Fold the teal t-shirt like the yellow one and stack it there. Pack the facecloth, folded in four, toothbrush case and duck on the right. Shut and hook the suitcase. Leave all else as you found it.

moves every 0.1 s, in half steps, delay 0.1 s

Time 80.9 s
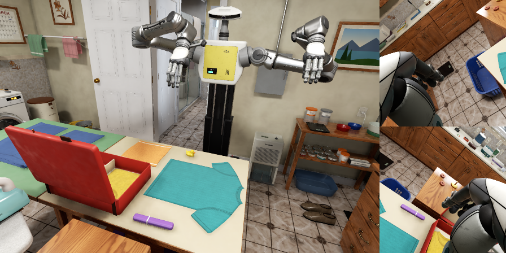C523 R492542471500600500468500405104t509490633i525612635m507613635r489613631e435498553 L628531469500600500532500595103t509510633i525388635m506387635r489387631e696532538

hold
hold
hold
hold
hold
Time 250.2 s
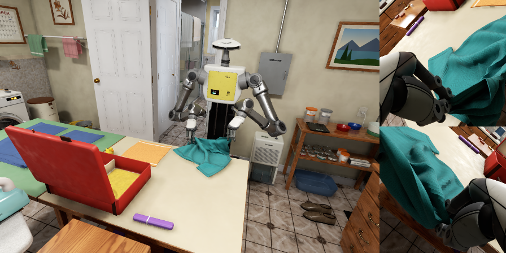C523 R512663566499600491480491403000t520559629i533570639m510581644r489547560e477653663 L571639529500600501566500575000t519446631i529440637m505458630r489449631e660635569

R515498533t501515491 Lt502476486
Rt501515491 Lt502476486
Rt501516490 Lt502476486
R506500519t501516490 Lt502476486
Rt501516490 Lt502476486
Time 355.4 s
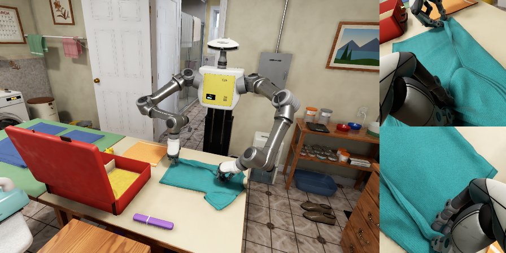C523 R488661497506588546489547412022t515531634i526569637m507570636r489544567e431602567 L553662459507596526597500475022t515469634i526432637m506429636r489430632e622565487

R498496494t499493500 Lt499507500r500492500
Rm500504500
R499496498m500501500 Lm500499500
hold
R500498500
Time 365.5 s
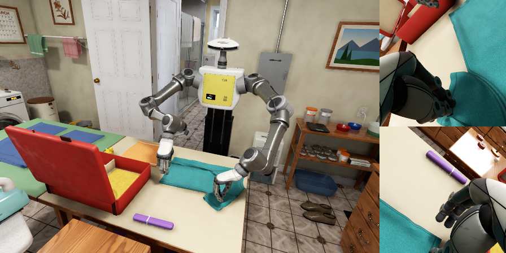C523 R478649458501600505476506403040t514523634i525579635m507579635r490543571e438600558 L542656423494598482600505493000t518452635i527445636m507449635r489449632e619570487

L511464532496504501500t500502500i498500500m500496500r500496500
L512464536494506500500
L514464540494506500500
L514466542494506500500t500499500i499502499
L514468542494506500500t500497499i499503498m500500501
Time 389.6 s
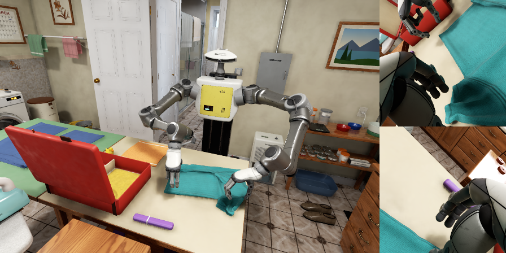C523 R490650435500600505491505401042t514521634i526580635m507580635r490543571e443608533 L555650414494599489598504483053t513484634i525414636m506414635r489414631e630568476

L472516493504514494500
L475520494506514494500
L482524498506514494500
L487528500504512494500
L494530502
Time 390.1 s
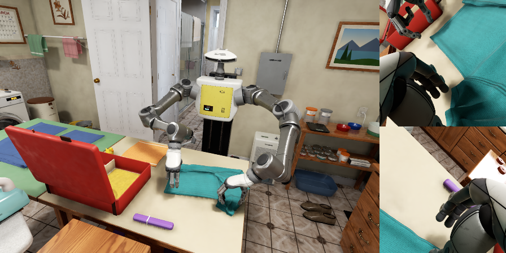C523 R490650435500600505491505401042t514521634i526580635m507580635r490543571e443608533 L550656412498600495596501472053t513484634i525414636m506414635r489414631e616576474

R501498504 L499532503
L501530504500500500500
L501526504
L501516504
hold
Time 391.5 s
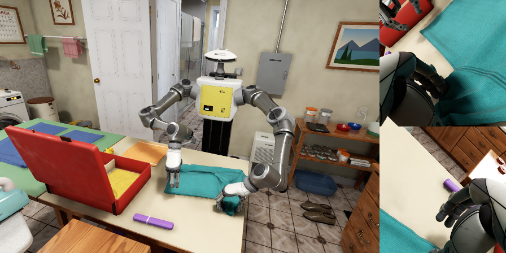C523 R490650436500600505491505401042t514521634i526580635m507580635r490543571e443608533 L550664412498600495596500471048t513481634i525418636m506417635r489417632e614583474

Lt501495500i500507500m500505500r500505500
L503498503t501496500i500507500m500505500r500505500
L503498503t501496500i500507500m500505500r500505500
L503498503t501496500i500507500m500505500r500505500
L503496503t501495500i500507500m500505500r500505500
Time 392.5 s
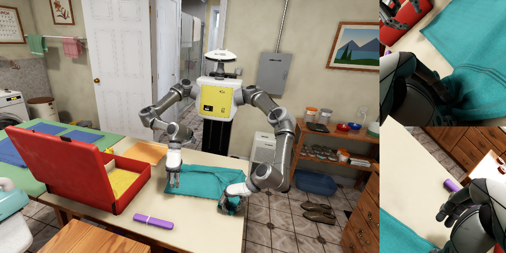C523 R490650436500600505491505401042t514521634i526580635m507580635r490543571e443608533 L552664411498600495596500471016t516468634i525438636m506433636r489433632e615583474

L503498503t501495500i499507500m500506500r500506500
L503498503t501495500i500507500m500506500r500506500
L505498502t501495500i500507499m500506500r500506500
Lt501495500i500506498m500506500r500506500
L503498503t501495500m500506500r500506500
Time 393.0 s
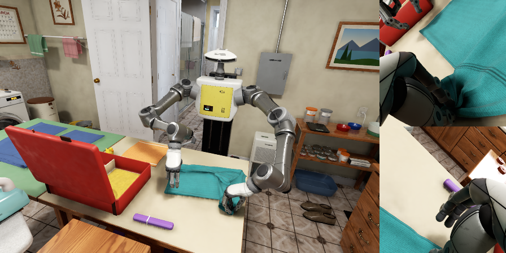C523 R490650436500600505491505401042t514521634i526580635m507580635r490543571e443608533 L553664411498600495596500471001t517461635i525446636m506441636r489443632e615583474

L503498501t501494500m500506500r500506500
Lt501493499m500506499
L501498504t501492499
Lt501488496i498505498
L501496504t503475491i496512495m499508496
Lt505463482i494519491m499512493
Lt505461481i494521490m499513493
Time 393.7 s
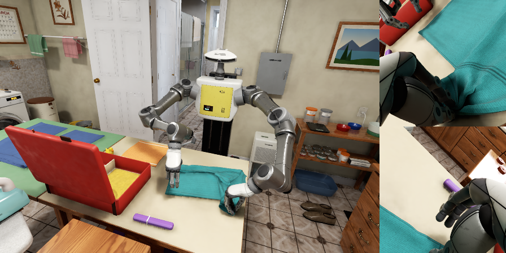C523 R490650436500600505491505401042t514521634i526580635m507580635r490543571e443608533 L554664411498600495596500471000t517459635i525445636m506446636r489449632e615583474

Lt505461481m499512493
Lt505462481
Lt505461481
Lt505461481i493521490
Lt505461481
Lt505461481m497513493
Lt505461481
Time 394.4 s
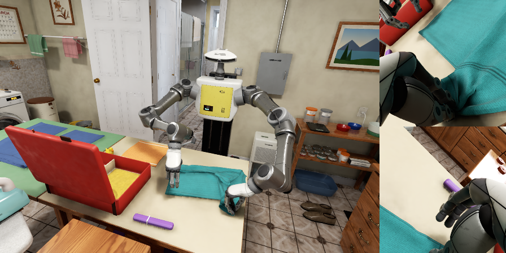C523 R490650436500600505491505401042t514521634i526580635m507580635r490543571e443608533 L554664411498600495596500471000t517458635i527447635m509446637r489449632e615583474

Lt505461481
L499492504t505461481
L499486504t505461481
L501480504t505461481
L502480506t505461481
L502480506t505461481
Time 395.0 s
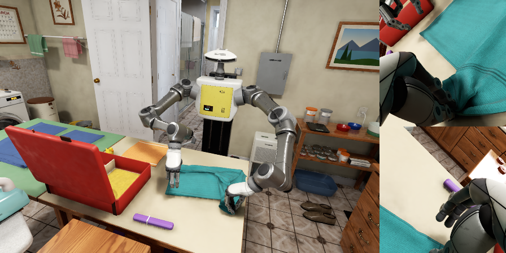C523 R490650436500600505491505401042t514521634i526580635m507580635r490543571e443608533 L554661411498600495596500471000t517458635i527447635m509446637r489449632e616581474

L499484504t505461481
L499490504t505461481
Lt505461481
Lt505461481
Lt505461481
Lt505461481
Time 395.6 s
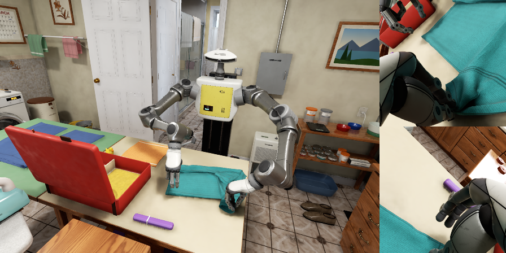C523 R490650436500600505491505401042t514521634i526580635m507580635r490543571e443608533 L554659411498600495596500471000t517458635i527447635m509446637r489449632e617579474

L499496504t505461481
L499492509498498501500t505461481
L499486515494498502500t505461481
L500480519494498502500t505461481
L499476522492498503500t505461481e520468504
L500476523492498503500t505461481
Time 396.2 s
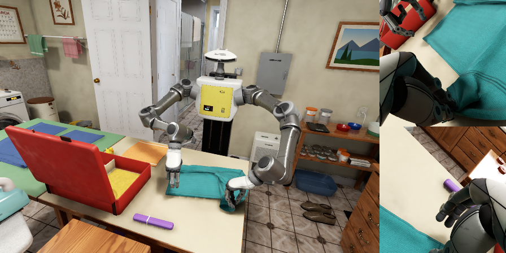C523 R490650436500600505491505401042t514521634i526580635m507580635r490543571e443608533 L553656414497600491596500472000t517458635i527447635m509446637r489449632e622573475

L499478522494498502500t505461481
L498482520494498502500t505461481
L497484516496498501500t505461481
Lt505461481
Lt505461481
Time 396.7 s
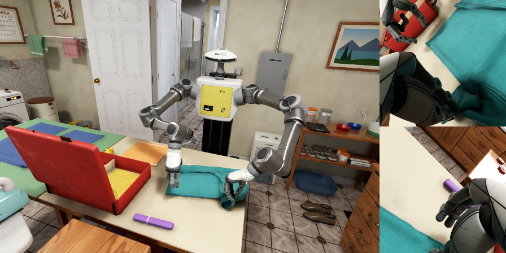C523 R490650436500600505491505401042t514521634i526580635m507580635r490543571e443608533 L553652417496599487597500474000t517458635i527447635m509446637r489449632e627567476

Lt505461481
Lt505461481
Lt505461481
Lt505461481
Lt505461481
Lt505461481
Lt505461481
Lt505461481
Lt505461481
Lt505461481
Lt505461481
Lt505461481
Lt505461481i492521490
Lt505461481
Lt505461481
Lt505461480
Lt505461480
Lt505461480
Lt505461480
Lt505461481
Lt505461481
Lt505461481
Lt505461480
Lt505461480
L499496504498500501500t505461480
L499492511498498501500t505461480
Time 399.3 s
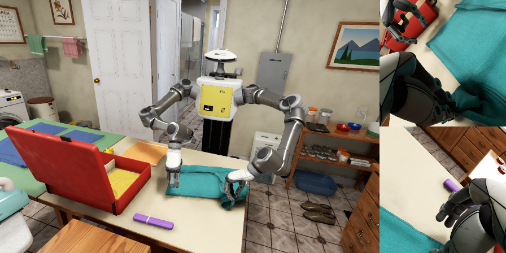C523 R490650436500600505491505401042t514521634i526580635m507580635r490543571e443608533 L553652417496599487597500474000t517458635i526447635m509446637r489449632e628567476

L498488518496496501500t505461481
L498484524496496499500t505461481
L496482527494496500500t505461481
L495480529494496502500t505461480
L495482529494496502500t505461480
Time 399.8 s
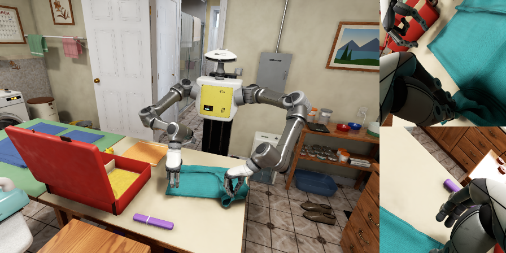C523 R490650436500600505491505401042t514521634i526580635m507580635r490543571e443608533 L552649422496598482597500477000t517458635i526447635m509446637r489449632e633562478

L496482525t505461480
L496486520496498501500t505461481
L498492513t505461481
Lt505461481
Lt505461480
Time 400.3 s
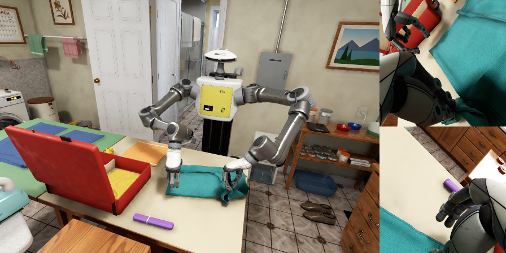C523 R490650436500600505491505401042t514521634i526580635m507580635r490543571e443608533 L552647426495598480598500479000t517458635i526447635m509446637r489449632e636558479

Lt505461480
Lt505461480
Lt505461481
Lt505461481
Lt505461481
L499494511498498501500t505461481
L500490523t505461480
L502486535496498499500t505461480
L502484542494498500500t505461481
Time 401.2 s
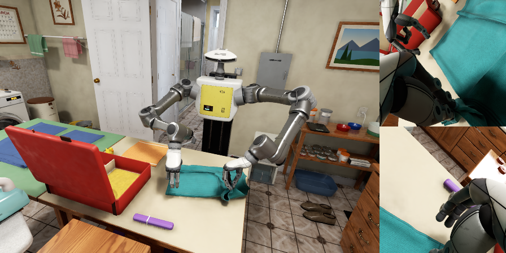C523 R490650435500600505491505401042t514521634i526580635m507580635r490543571e443608533 L552646428495598479598501480000t517458635i526447635m509446637r489449632e638556481

L503482546492496501500t505461481
L502482548492496503500t505461481
L502482548494496502500t505461481
L501482546494498502500t505461480
L502484542496498499500t505461480
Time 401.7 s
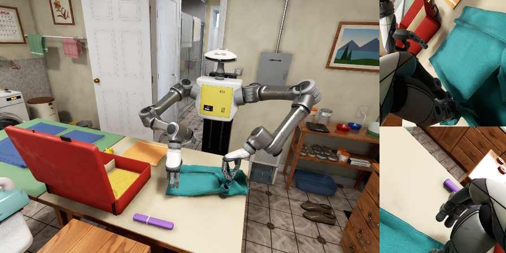C523 R490650436500600505491505401042t514521634i526580635m507580635r490543571e443608533 L552641440495596472599500483000t517458635i526447635m509446637r489449632e644549485

L502488535496498501500t505461481
L499492522t505461481
L499496511t505461481
Lt505461480
Lt505461480
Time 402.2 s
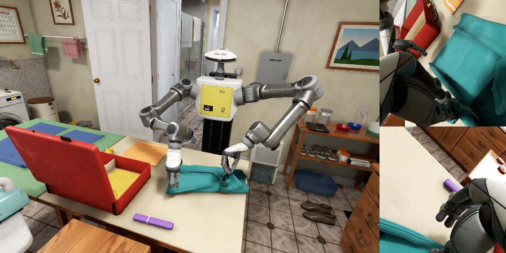C523 R490650436500600505491505401042t514521634i526580635m507580635r490543571e443608533 L553640445494595470599501484000t517458635i526447635m509446637r489449632e646546487

Lt505461481
Lt505461481
Lt505461481
Lt505461481
R501502502 Lt505461481
R504510499 Lt505461481
R506518498 Lt505461481
R508524497 Lt505461481
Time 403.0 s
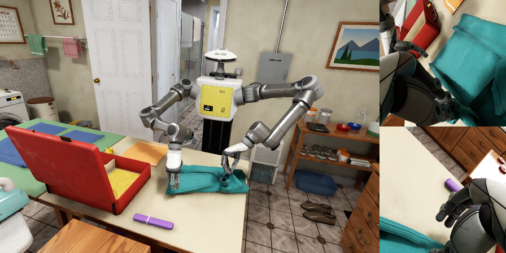C523 R491653435500600505491505401042t514521634i526580635m507580635r490543571e444609533 L553640445494595470599501484000t517458635i526447635m509446637r489449632e646546487

R508528499 Lt505461481
R506532500 L499498503497500499500t505461481
R503532501 Lt505461481
R503532503 Lt505461481
R501528504 Lt505461481
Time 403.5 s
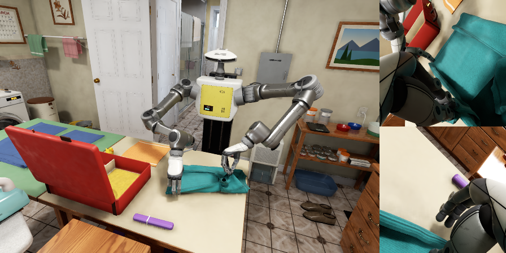C523 R492660434500600505491505401042t514521634i526580635m507580635r490543571e446614533 L553640445495595469599500484000t517458635i526447635m509446637r489449632e645546487

R501522502 Lt505461481
R501514502 Lt505461481
R499506503 Lt505461481
Lt505461481
Lt505461481
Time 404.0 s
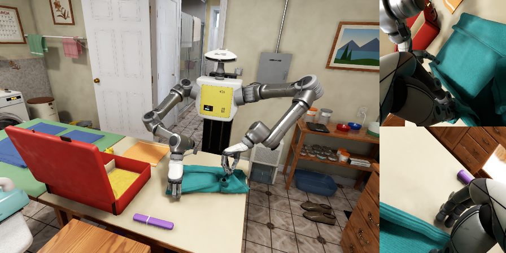C523 R492664434500600505491505401042t514521634i526580635m507580635r490543571e447616533 L553640445495595469599500484000t517458635i526447635m509446637r489449632e645546487

Lt505461481
Rt501504500i500497500m500497500 Lt505461481
R499500503497500499500t501505500i500496500m500496500 Lt505461481
R499502504496500499500t501505500i500496500m500496500e496502501 Lt505461481
Rt501504500i500496500m500496500 Lt505461481
R501498502t501504500i500496500m500496500 Lt505461481
Rt501504500i500496500m500496500 Lt505461481
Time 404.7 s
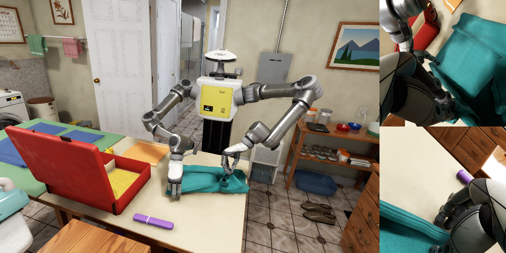C523 R492664435500600503491503400031t515527634i525575635m507575635r490543571e446616534 L553640445495595469599500484000t517458635i526447635m509446637r489449632e645546487

Rt501504500i500496500m500496500 Lt505461481
Rt501504500i500496500m500496500 Lt505461481
Rt501504500i500496500m500496500 Lt505461481
Rt501504500i500495500m500496500 Lt505461481
Rt501504500i500495500m500496500 Lt505461481
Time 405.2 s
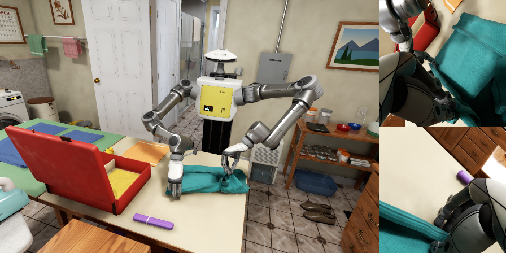C523 R492664434501600503491503400018t516534634i526568635m507568635r490543571e446616534 L553640445495595469599500484000t517458635i527447635m509446637r489449632e645546487

Rt501504500i500495500m500496500 Lt505461481
Rt501504500i500495500m500496500 Lt505461481
Rt501504500i500495500m500496500 Lt505461481
Rt501504500i500495500m500496500 Lt505461481
Rt501504500i500495500m500496500 Lt505461481
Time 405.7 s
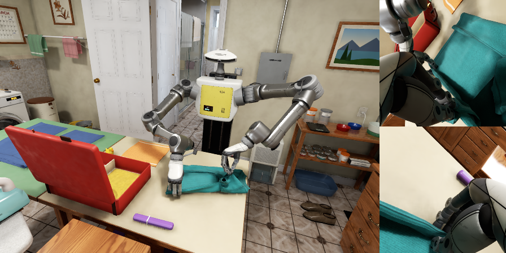C523 R492664434501600503491503400006t517539634i526561635m507562635r490543571e446616534 L553640445495595469599500484000t517458635i527447635m509446637r489449632e645546487

Rt501504500i500495500m500495500 Lt505461481
Rt501504500i500494500m500495500 Lt505461481
Rt501504500i500494499m500495500 Lt505461481
Rt501505500m500495500 Lt505461481
Rt501507500m500494500 Lt505461481
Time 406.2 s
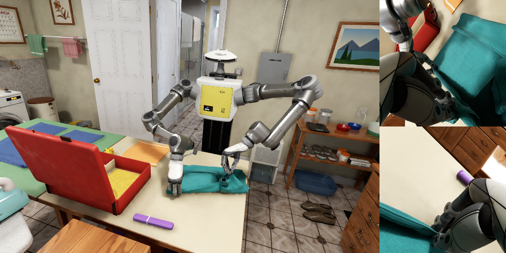C523 R492664434501600503491503400000t517541635i527555636m507556636r490543571e446616534 L553640445495595469599500484000t517458635i527447635m509446637r489449632e645546487

Rt501509497i498495498m500496498 Lt505461481
Rt502518493i497490496m499492495r500500497 Lt505461481
Rt503526490i495487495m498488493 Lt505461481
Rt503526490r500500497 Lt505461481
Rt503526490r500500497 Lt505461481
